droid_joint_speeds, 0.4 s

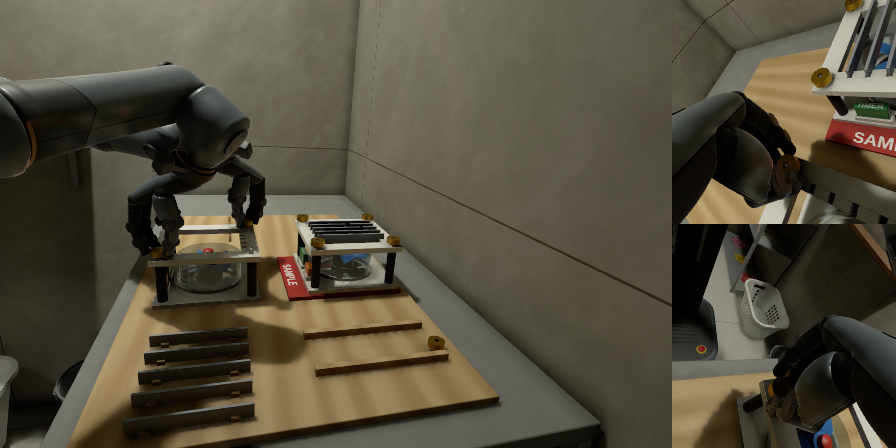R joints 71 26 -55 75 108 -93 -80, 533 35 934, 0 0 -100, -77 64 0, 20, tips 17 30 123, 25 67 125, 6 65 125, -13 40 66. L joints 59 39 -58 88 34 -101 101, 673 179 933, -1 0 -100, -64 -77 0, 19, tips 17 -29 124, 25 -64 125, 6 -64 124, -13 -40 67. Torso joints 636. Base. Camera 634 -574 1171, 27 91 -31, 96 -26 7

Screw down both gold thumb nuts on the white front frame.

[-0.07, 0.10, 0.03, 0.16, -0.04, 0.16, 0.25, 0.98, 0.004, 0.027, -0.008, -0.001, -0.016, -0.004, 0.000, -0.018, -0.006, 0.000, 0.000, -0.009, -0.05, 0.10, 0.01, 0.13, -0.01, 0.15, -0.19, 1.00, 0.006, -0.053, -0.021, -0.003, 0.027, -0.010, 0.000, 0.026, -0.011, 0.000, 0.000, -0.010, 0.000, 0.000, 0.000, 0.000]
